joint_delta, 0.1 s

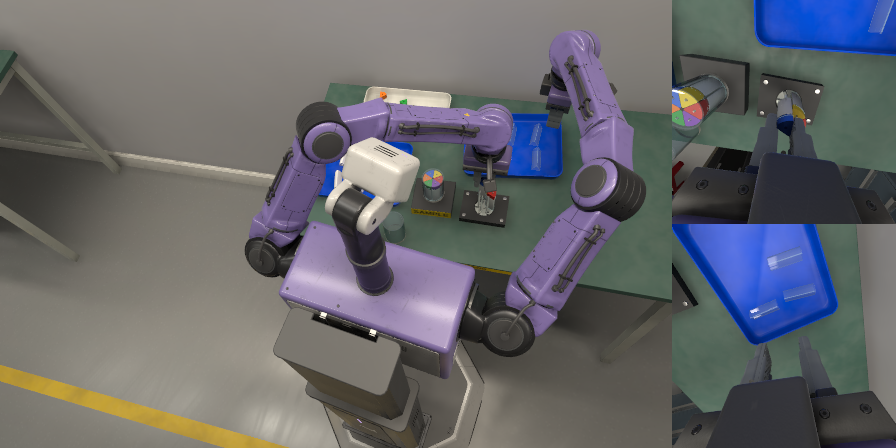R joints 131 22 40 66 -13 -98 -36, 609 -224 152, 0 0 -100, 100 -2 0, 34. L joints 145 -13 53 83 0 -79 90, 409 -113 127, 1 1 -100, 12 -99 -1, 18. Torso joints 591. Base. Camera -252 -227 1257, 35 31 -88, 37 -91 -17

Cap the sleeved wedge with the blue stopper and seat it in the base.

L490491490512484534491491 B500500500
